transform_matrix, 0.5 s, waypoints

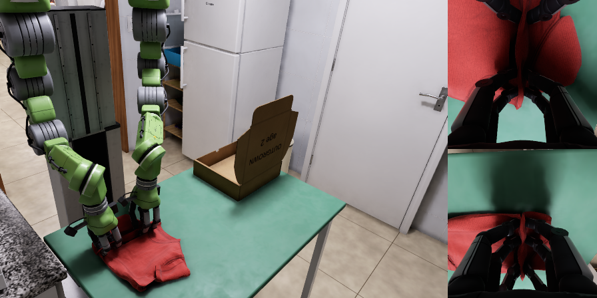R 395 -199 20, 1 12 -99, -100 0 0, 3, tips 18 -9 146, 18 10 146, -18 10 148, -18 -8 148. L 395 -80 20, 0 -13 -99, -100 0 0, 3, tips 19 5 147, 18 -13 148, -18 -10 146, -18 8 146. Base. Camera 1079 -525 747, -57 67 -48, 73 68 7
right matrix: -0.002 -1.000 0.005 0.395 -0.993 0.002 0.120 -0.199 -0.120 -0.005 -0.993 0.020; gripper: 0.003; thumb: 0.018 -0.009 0.146; index: 0.018 0.010 0.146; middle: -0.018 0.010 0.148; ring: -0.018 -0.008 0.148
left matrix: -0.005 -1.000 0.002 0.395 -0.991 0.004 -0.131 -0.080 0.131 -0.003 -0.991 0.020; gripper: 0.003; thumb: 0.019 0.005 0.147; index: 0.018 -0.013 0.148; middle: -0.018 -0.010 0.146; ring: -0.018 0.008 0.146
base: 0.000 0.000 0.000

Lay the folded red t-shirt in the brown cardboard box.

right matrix: 0.000 -1.000 0.027 0.397 -0.993 0.003 0.119 -0.199 -0.119 -0.026 -0.993 0.050; gripper: 0.000; thumb: 0.018 0.006 0.139; index: 0.018 -0.012 0.134; middle: -0.018 -0.018 0.133; ring: -0.018 0.019 0.133
left matrix: -0.004 -1.000 0.026 0.396 -0.993 0.000 -0.120 -0.079 0.120 -0.027 -0.992 0.050; gripper: 0.000; thumb: 0.018 -0.014 0.137; index: 0.018 0.015 0.133; middle: -0.018 0.014 0.134; ring: -0.018 -0.015 0.134
